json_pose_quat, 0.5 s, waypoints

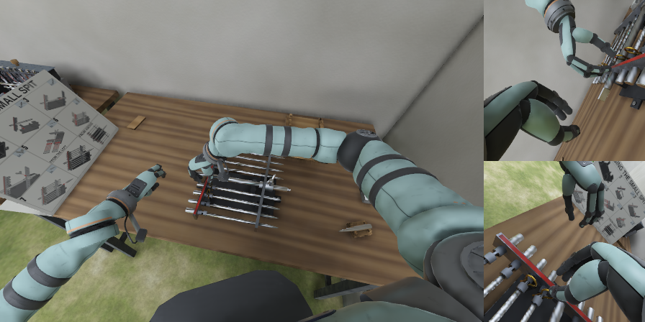R 453 -2 114, -3 -8 -100, 44 90 -9, 17, tips 12 24 105, 17 55 106, 4 54 105. L 466 124 137, 60 -16 -78, -57 61 -56, 18, tips 12 -24 104, 17 -54 105, 3 -55 105. Base. Camera 109 -20 614, 60 -17 -78, -25 -97 2
{"right": {"position": [0.453, -0.002, 0.114], "rotation": [0.008, -0.224, -0.973, 0.044], "gripper": 0.017, "thumb": [0.012, 0.024, 0.105], "index": [0.017, 0.055, 0.106], "middle": [0.004, 0.054, 0.105]}, "left": {"position": [0.466, 0.124, 0.137], "rotation": [0.254, -0.391, 0.860, -0.208], "gripper": 0.018, "thumb": [0.012, -0.024, 0.104], "index": [0.017, -0.054, 0.105], "middle": [0.003, -0.055, 0.105]}, "base": [0.000, 0.000, 0.000]}

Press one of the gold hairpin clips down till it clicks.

{"right": {"position": [0.453, -0.002, 0.108], "rotation": [0.008, -0.224, -0.974, 0.043], "gripper": 0.018, "thumb": [0.013, 0.024, 0.105]}, "left": {"position": [0.466, 0.124, 0.136], "rotation": [0.253, -0.391, 0.861, -0.207], "index": [0.017, -0.055, 0.105]}}
